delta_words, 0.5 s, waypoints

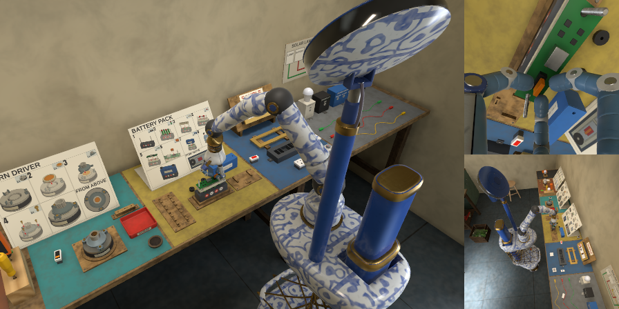R -76 1034 1154, -2 100 0, -58 -1 81, 21, tips 0 -19 133, 16 9 132, -16 9 133. Base. Camera 1138, 0 62 78, 100 0 0

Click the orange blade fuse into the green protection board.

R right 0 close 18t500507500i492496501m509496500 B500500500
